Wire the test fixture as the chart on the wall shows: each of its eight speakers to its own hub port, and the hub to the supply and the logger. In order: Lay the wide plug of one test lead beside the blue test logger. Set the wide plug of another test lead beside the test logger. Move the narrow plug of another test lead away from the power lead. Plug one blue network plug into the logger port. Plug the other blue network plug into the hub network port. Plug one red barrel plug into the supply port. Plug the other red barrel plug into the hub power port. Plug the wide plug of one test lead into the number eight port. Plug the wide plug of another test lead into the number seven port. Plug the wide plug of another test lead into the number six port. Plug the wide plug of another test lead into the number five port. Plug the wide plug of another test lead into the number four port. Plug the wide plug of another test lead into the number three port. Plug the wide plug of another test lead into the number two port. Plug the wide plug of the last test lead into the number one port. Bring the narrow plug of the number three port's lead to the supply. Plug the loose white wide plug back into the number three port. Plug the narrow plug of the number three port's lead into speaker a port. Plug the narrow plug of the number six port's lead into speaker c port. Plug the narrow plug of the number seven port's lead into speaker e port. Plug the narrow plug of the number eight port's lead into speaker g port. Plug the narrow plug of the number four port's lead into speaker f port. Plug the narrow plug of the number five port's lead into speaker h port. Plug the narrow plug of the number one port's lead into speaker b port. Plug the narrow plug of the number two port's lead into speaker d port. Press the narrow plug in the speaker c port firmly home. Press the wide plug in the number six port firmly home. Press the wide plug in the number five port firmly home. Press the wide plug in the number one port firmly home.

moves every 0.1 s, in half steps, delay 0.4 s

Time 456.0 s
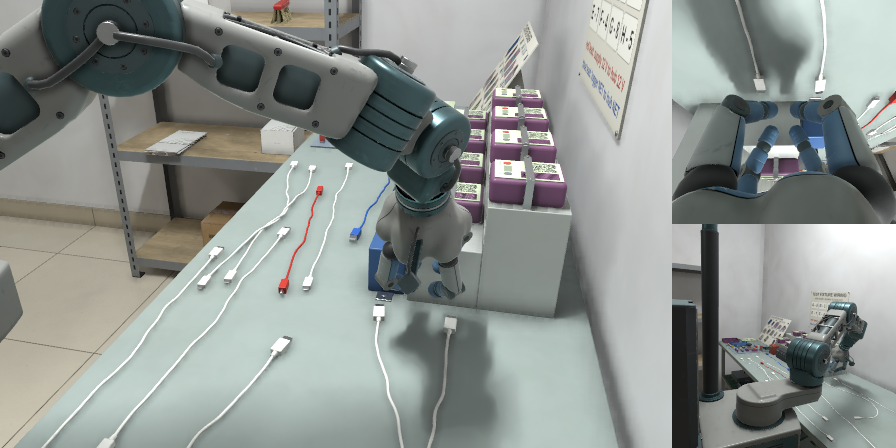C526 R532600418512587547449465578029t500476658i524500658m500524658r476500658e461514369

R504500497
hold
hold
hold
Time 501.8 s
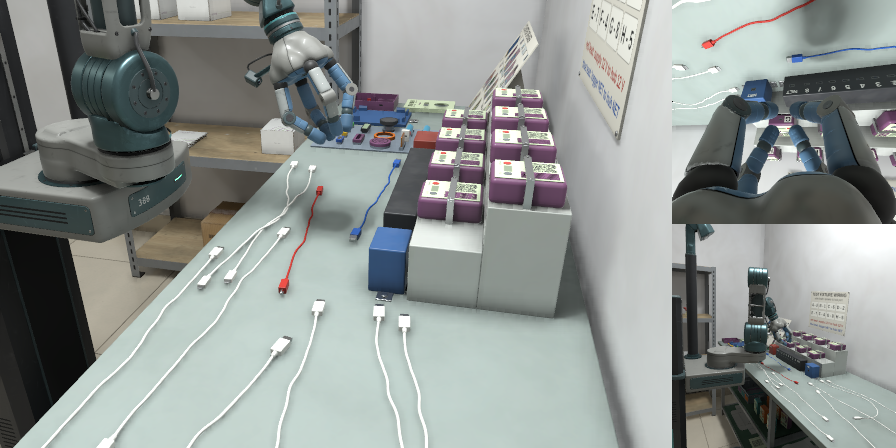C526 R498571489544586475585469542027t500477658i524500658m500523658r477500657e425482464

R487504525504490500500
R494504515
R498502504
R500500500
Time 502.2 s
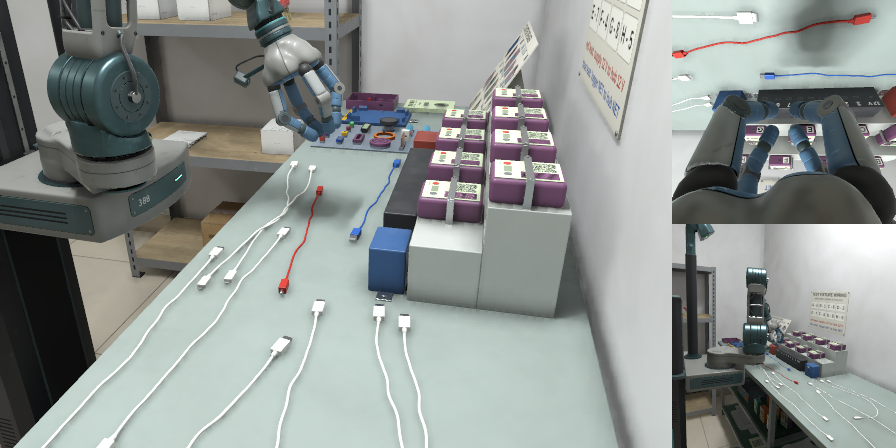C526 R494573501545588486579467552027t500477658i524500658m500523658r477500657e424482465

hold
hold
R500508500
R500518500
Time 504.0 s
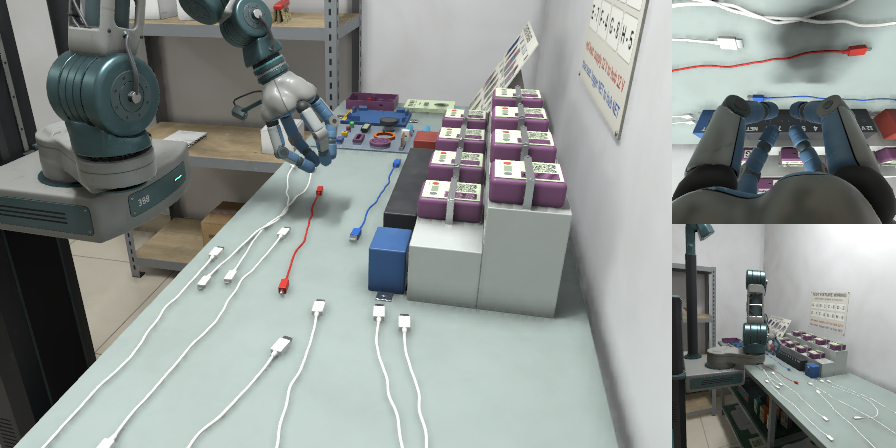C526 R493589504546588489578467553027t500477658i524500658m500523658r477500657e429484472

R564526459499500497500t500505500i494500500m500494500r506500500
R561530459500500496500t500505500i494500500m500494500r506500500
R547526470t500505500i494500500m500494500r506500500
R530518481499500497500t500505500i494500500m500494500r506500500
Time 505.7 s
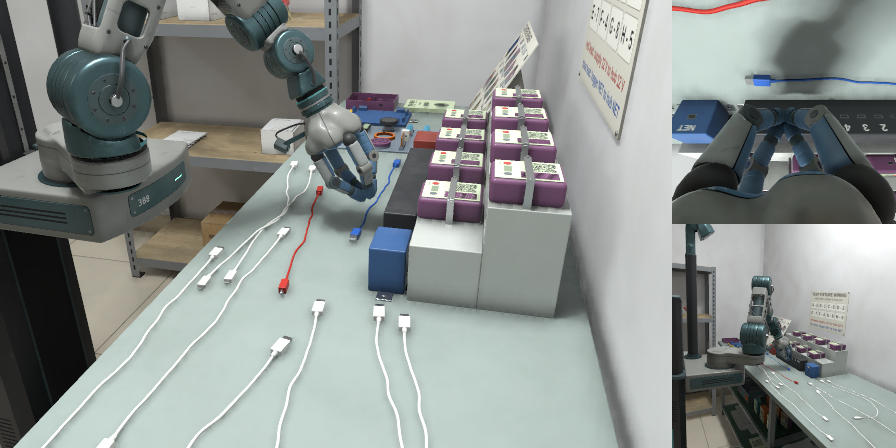C526 R513601492548587488577465554002t500490659i511500659m500510659r489500659e442490476

R498520499t500505497i492500495
R496512500m500492495
R489506503
R482504504i492500496r507500496
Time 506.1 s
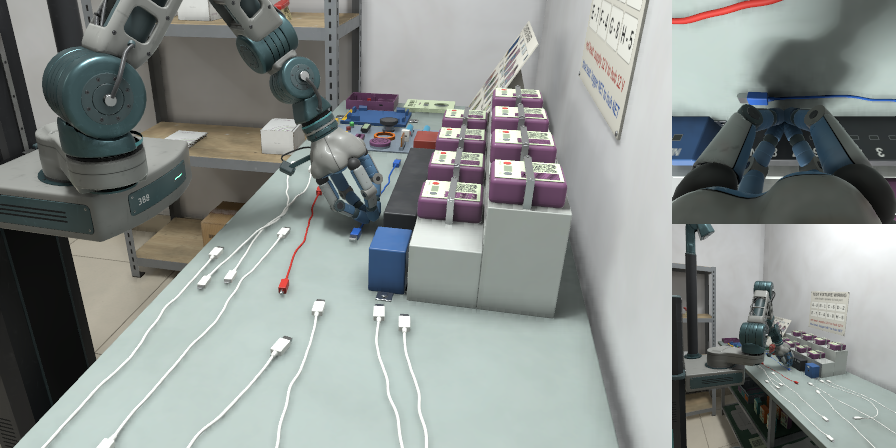C526 R515612491548587488577465554002t500489658i511500659m500510660r489500659e450496481

R472502506t500504498
R465502507r507500496
R464502509i493500497
R466502510i493500496m500493496
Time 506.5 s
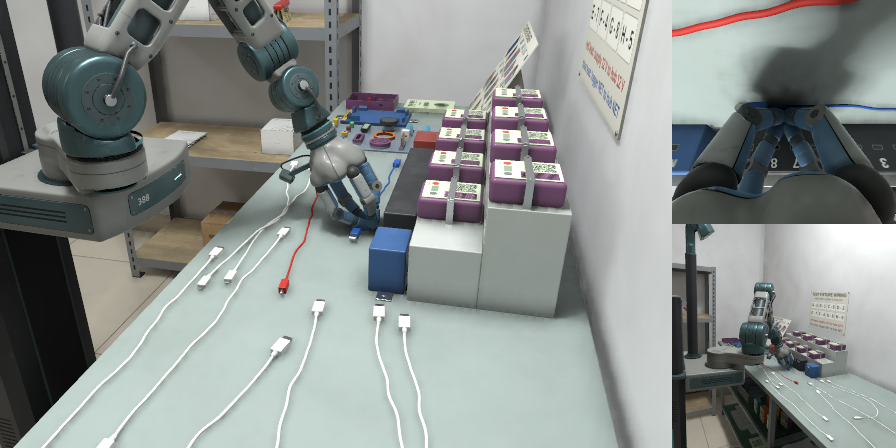C526 R514614491548587488577465554002t500490658i511500658m500510659r489500659e450497482

R470500507r507500496
R478496504
R490486502i493500496
R501474498t500503498
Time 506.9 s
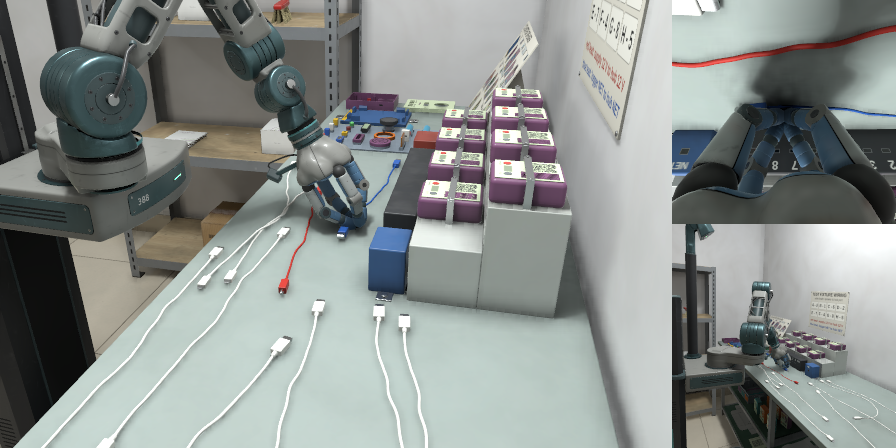C526 R507614493549587488576464554002t500489658i511500659m500510659r489500659e446495484

R505456498
R505442498r506500497
R504446500i494500497
R503460499
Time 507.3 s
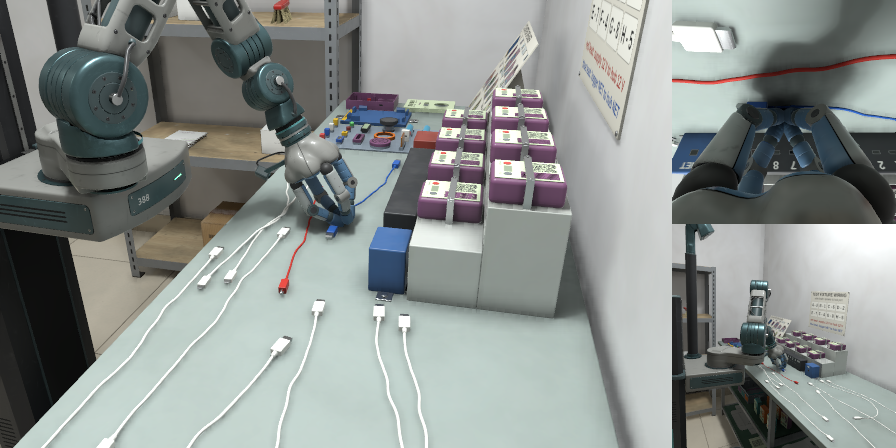C526 R504612494548587488577465554002t500489658i511500658m500511658r489500658e443493483

R503478499
R500492500m500494497
Rt500503498
hold
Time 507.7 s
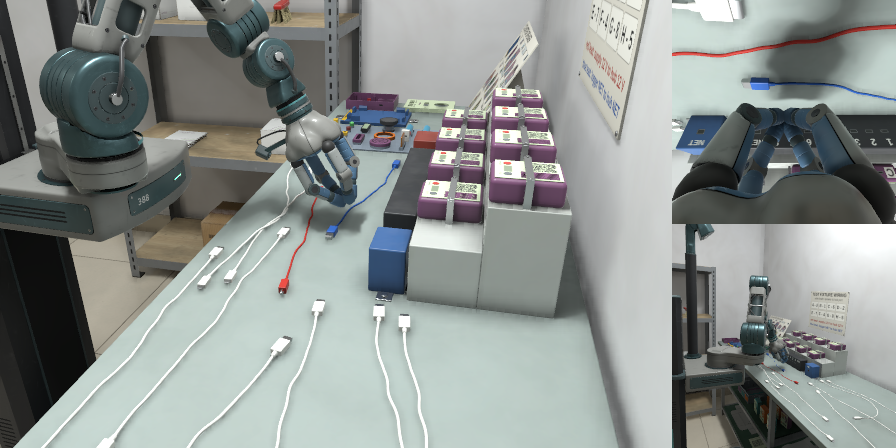C526 R504602494548587488577465554002t500489658i511500658m500511658r489500658e438489477

hold
R500500500500506500500t500498499i500500498m500500498r500500498
R499500497500512500500t500490500i510500499m500510499r491500499
R499500497500520500500t500485500i516500499m500516499r485500499
R497500496502528501500r487500500
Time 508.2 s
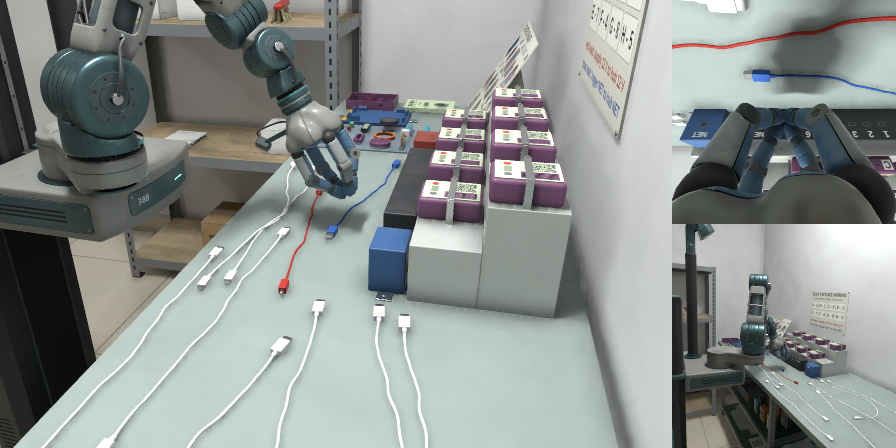C526 R505599494548587488577465554003t500489657i511500658m500511658r489500658e437488476

R496502498501534503500t500494500i507500500m500508500r493500500
R496502495501538503500t500499500m500502500
R497500496501538503500t500501500i499500500
R496500494499538502500m500499500r501500500
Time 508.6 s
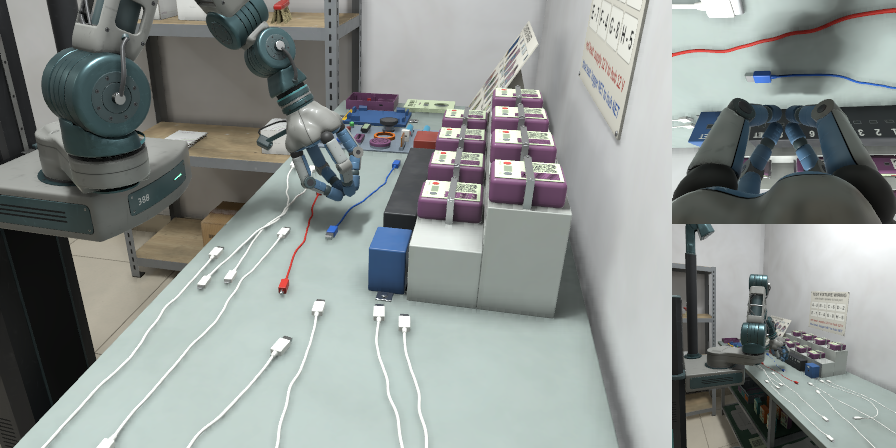C526 R504599493547587484581465547020t500480657i519500657m500519657r481500657e438488477

R496500494499538502500t500501500
R497500496502538501500m500499500e513512514
R497502496502538501500t500501500i499500500m500499500
R496502494502538501500
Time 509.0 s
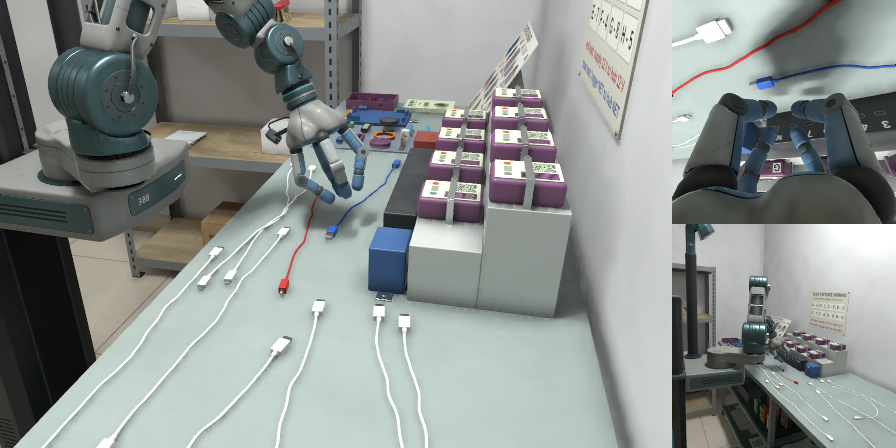C526 R503599492540588474591466524033t500474657i526500657m500526657r475500657e441489482

R498500495502536501500t500501500m500499500r501500500
R496500494502536501500
R496500494502538501500
R498502495502538501500
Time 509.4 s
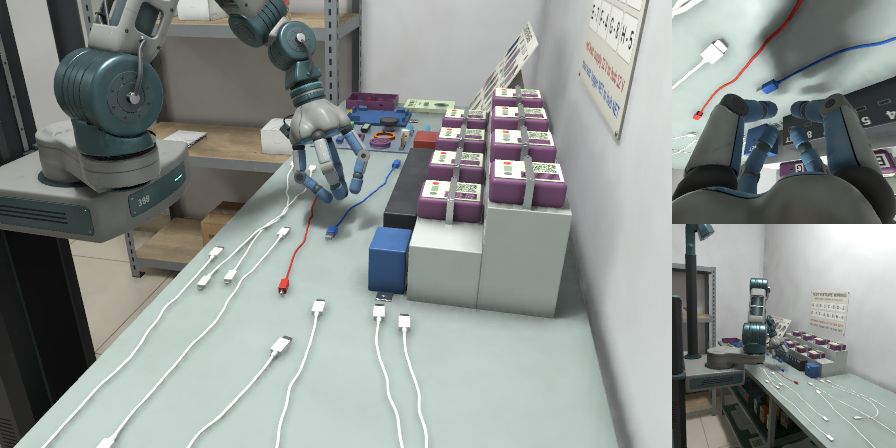C526 R502600491529589463594467493030t500475657i525500657m500525657r475500657e445492486

R498502495502536501500
R496500494502536501500
R496500494502538501500
R496500494502538501500
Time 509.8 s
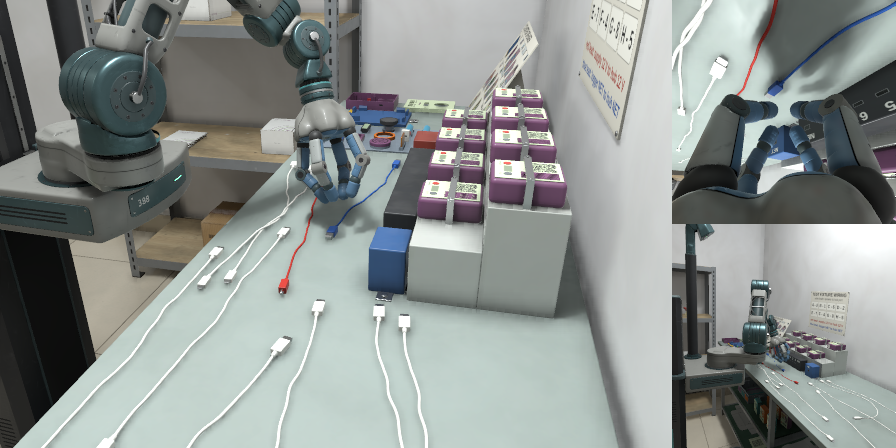C526 R501600489517589458589468467029t500476657i524500657m500524657r476500657e449494488

R496502494502538501500
R496500494502536501500
R499500493502534501500
R499500493503532499500
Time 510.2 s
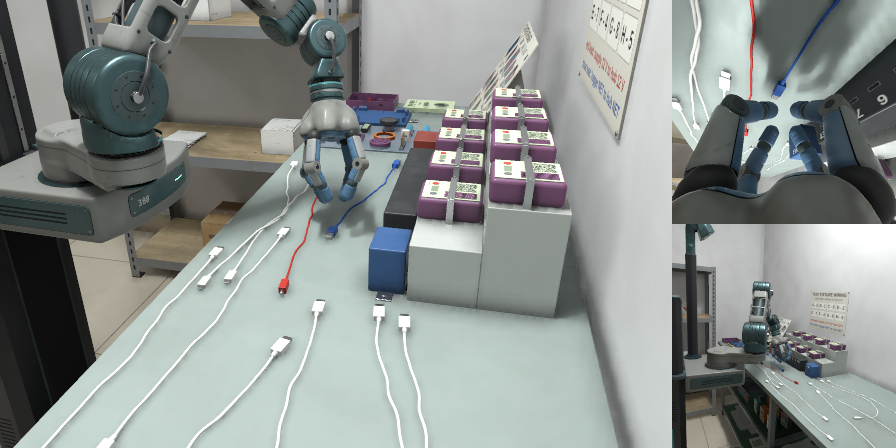C526 R500600488505590456576469443029t500476657i524500657m500524657r476500657e453496488

R498500495503526499500e505510487
R497500496500516500500
R498502499500508500500
hold
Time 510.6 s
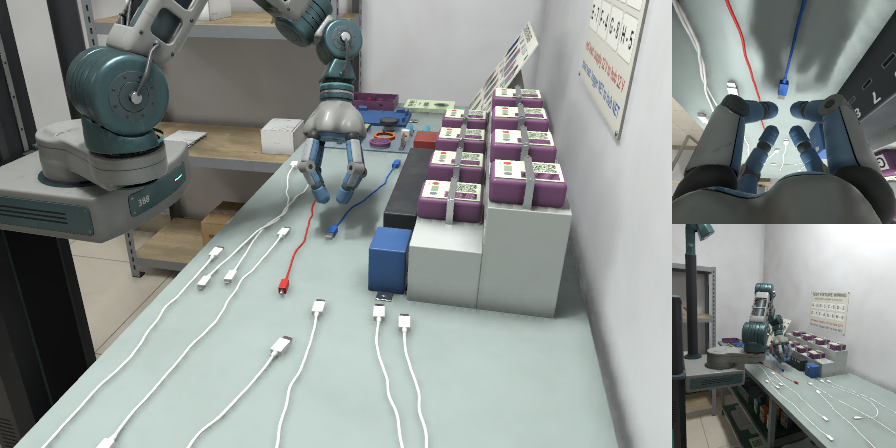C526 R499600487494590458561470427029t500476657i524500657m500524657r476500657e456497488

hold
hold
R500506500501500503500
R500514500502500505500
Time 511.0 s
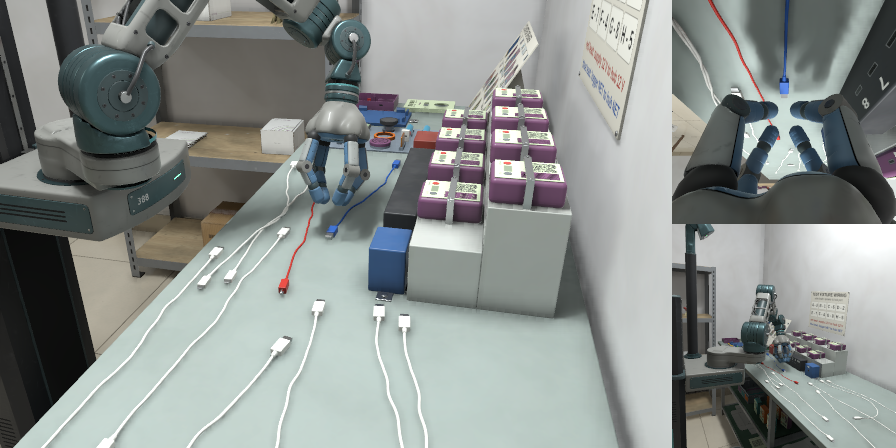C526 R499600486489591459550470419029t500476657i524500657m500524657r476500657e457499487

R499524497502500505500
R499532497501500507500
R501534498502500505500
R503532499503500504500
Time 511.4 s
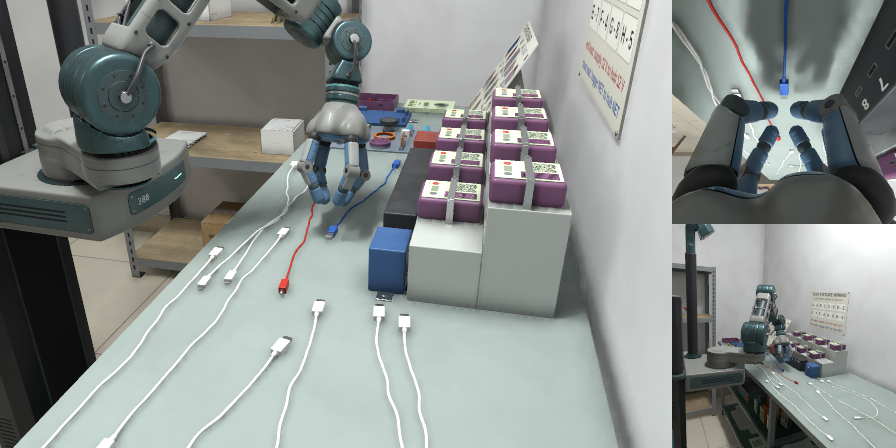C526 R499601486488591460550471419029t500476657i524500657m500524657r476500657e457499487

R500526500
R498518499
R500510500
R500506500
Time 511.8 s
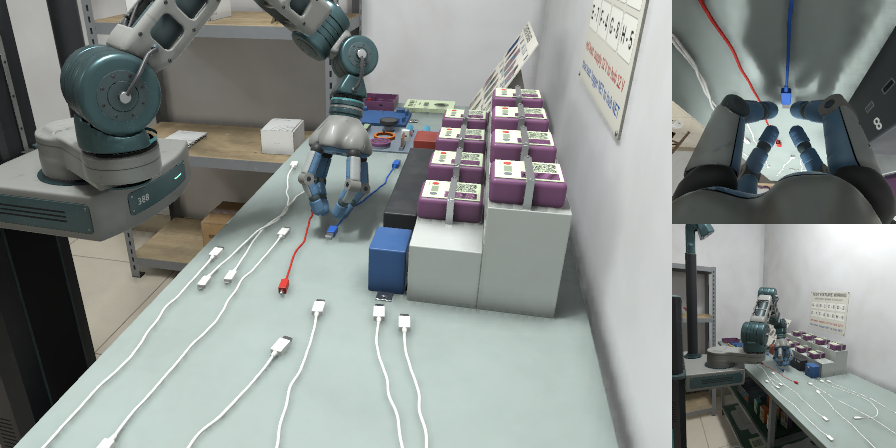C526 R499608486483590461552474418029t500476657i524500657m500524657r476500657e462503488

R500502500
hold
hold
Rt500504500i496500500m500495500r505500500
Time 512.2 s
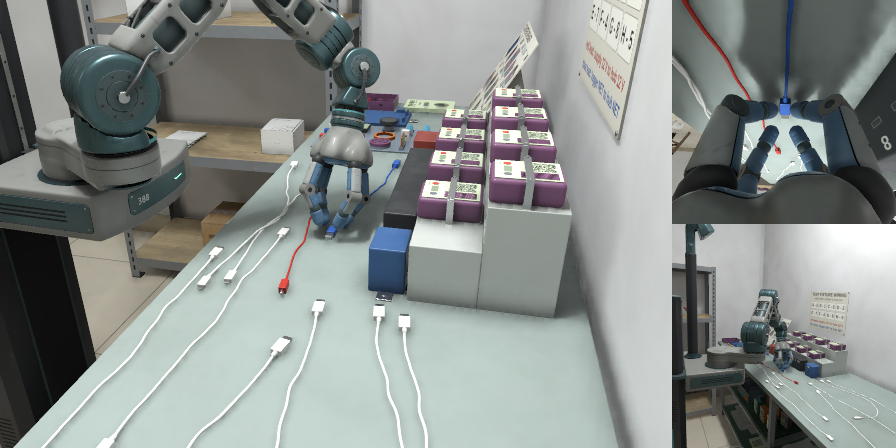C526 R499611486483591461552475418029t500476657i524500657m500524657r476500657e463505488

hold
Rt500504500i496500500m500495500r505500500
Rt500504500i496500500m500495500r505500500
Rt500504500i496500500m500495500r505500500
Rt500504500i496500500m500495500r505500500
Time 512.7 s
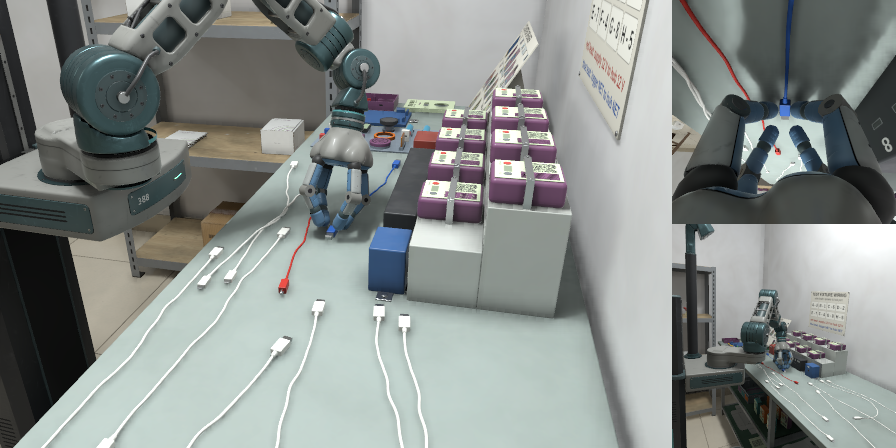C526 R499611486483591461552475418025t500478657i523500657m500522657r479500657e463505488

Rt500504500i496500500m500495500r505500500
Rt500504500i496500500m500495500r505500500
Rt500499500i501500500m500495500r505500500
Rm500495500r505500500
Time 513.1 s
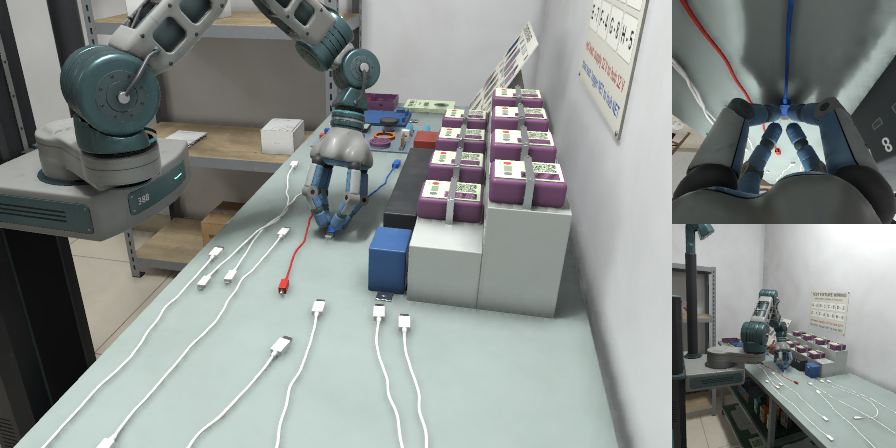C526 R499611486483591461552475418015t500483657i518500657m500517657r484500657e463505488

Rm500494500r506500500
Rt500504499i495500498m500495497r505500497
Rt500507497i490500496m500491494r509500494
Rt500501500i501500500m500496498r504500498
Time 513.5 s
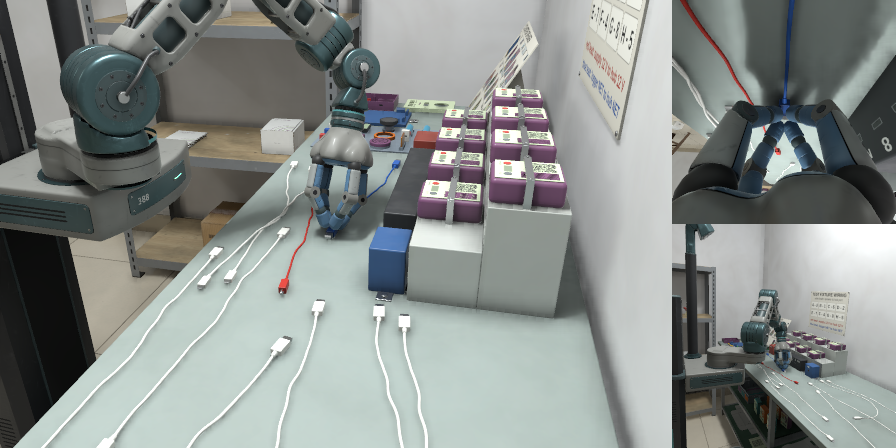C526 R499611486483591461552475418008t500485658i517500658m500512658r489500658e463505488

Rt500503499i496500498m500491497r509500497
Rt500506497i491500496m500487494r513500494
Rt500508496i488500494m500483491r517500491
hold
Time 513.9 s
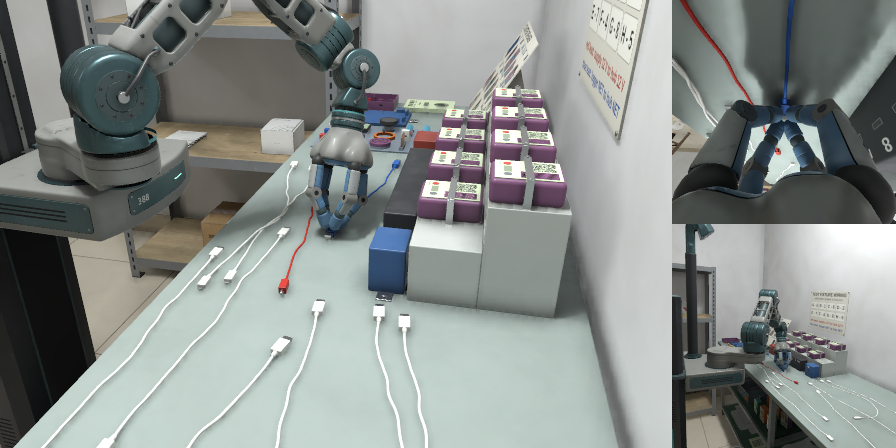C526 R499611486483591461552475418006t500485657i517500657m500510658r490500658e463505488

Rt500507496
hold
hold
R500500500500500504500t500506497i489500495m500487493r513500493
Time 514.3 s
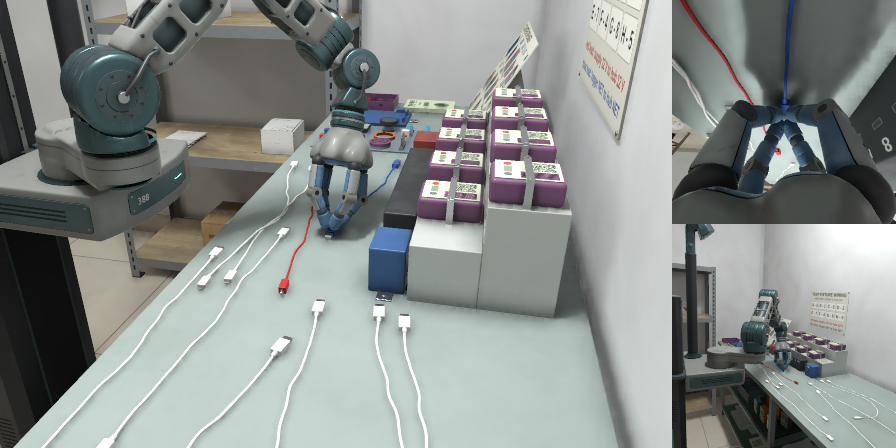C526 R499611486483591461552475418005t500485657i517500657m500510659r491500659e463505488

R500500500501500507500t500500498i496500497m500498496r502500496
R500500500502500505500t500493500i504500499m500510498r490500498
R500500500502500505500t500491501i507500500m500513499r486500499
hold
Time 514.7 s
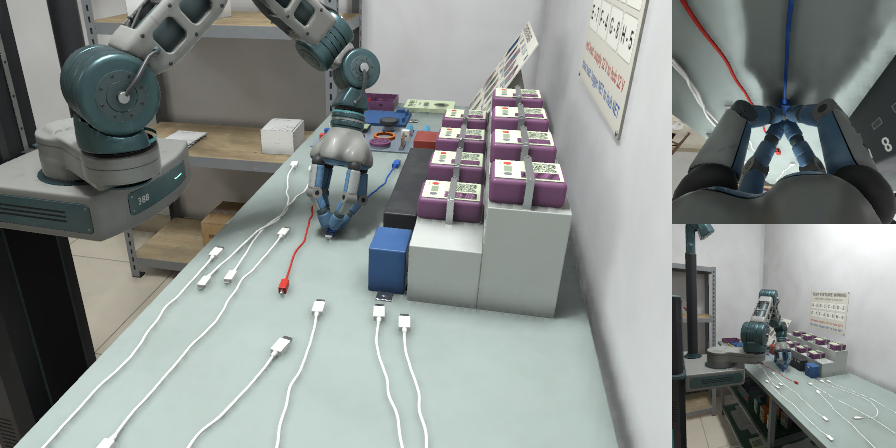C526 R499611486483591461552475418005t500485657i517500657m500510659r491500659e463505488

R502500501
Rm500503500
hold
Rt500505500i496500500m500495500r505500500
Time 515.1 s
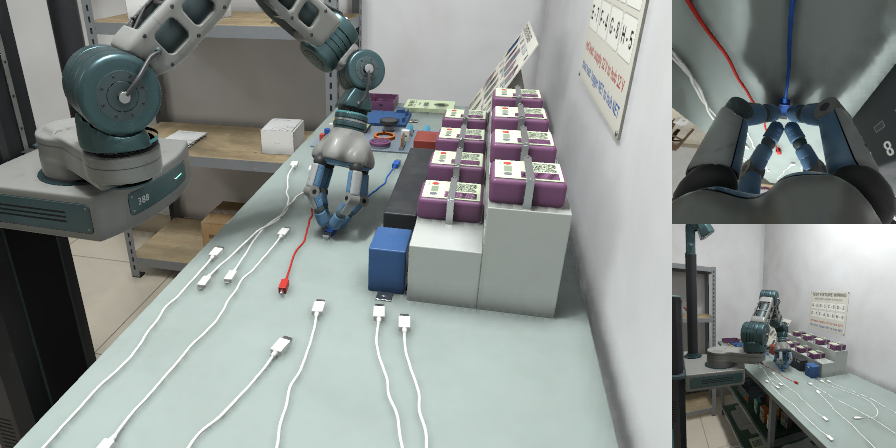C526 R499611486479590462553478418019t500479657i520500656m500517657r483500657e464505488

Rm500495500
Rt500506500i496500500m500495500r505500500
Rt500506500i496500500m500495500r505500500
Rt500506500i496500500m500495500r505500500
Rt500506500i495500500m500495500r505500500
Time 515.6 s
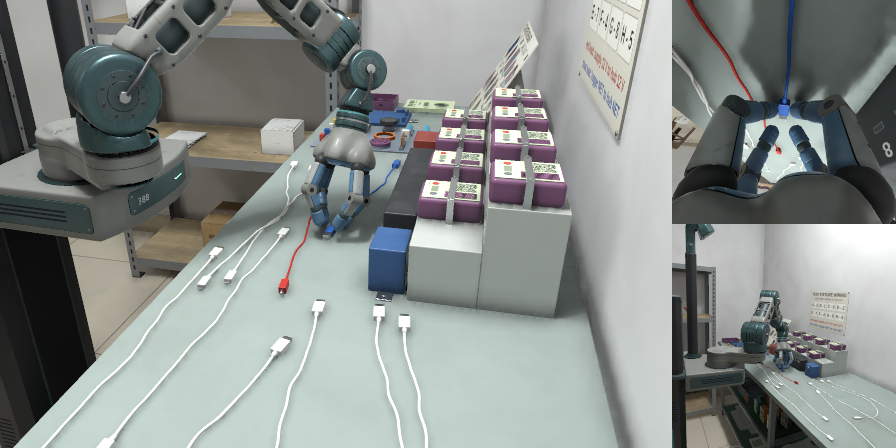C526 R499611486479590462553478418023t500479658i522500657m500521657r479500658e465506488

Rt500506500i495500500m500495500r505500500
Rt500501499i500500499m500495500r505500500
Ri500500499m500495500r505500500
Rm500494500r506500500
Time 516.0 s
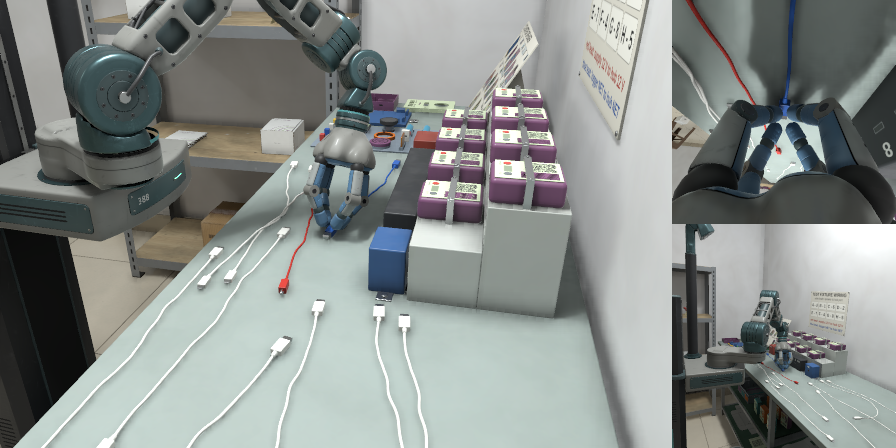C526 R499611486479590462553478418011t500486658i518500657m500515657r485500658e465506488

Rt500503499i497500499m500497498r503500498
Rt500507497i492500497m500493495r507500495
Rt500509496i488500495m500489493r512500493
Rt500510495i486500493m500487492r513500492
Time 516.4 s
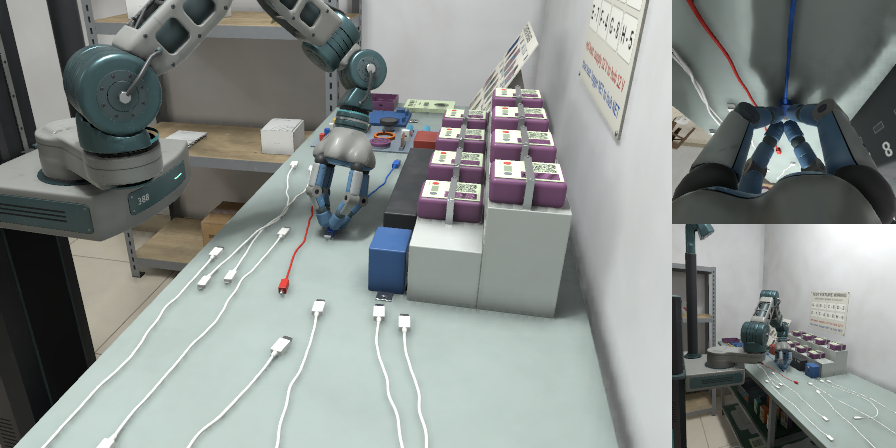C526 R499611486479590462553478418006t500486658i518500658m500511658r489500659e465506488

Rm500488493
hold
hold
R500498500
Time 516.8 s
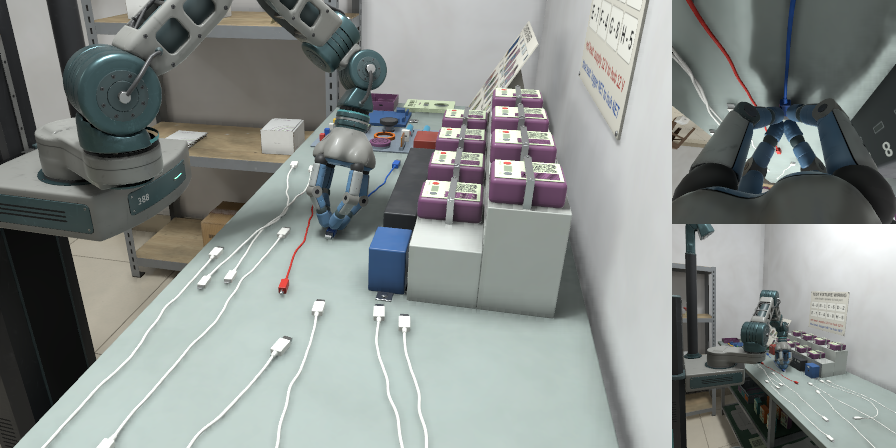C526 R499611486479590462553478418003t500487658i518500658m500510657r490500658e465505488

R500494500
R500484500
R499474497500498500500
R496466494500494500500
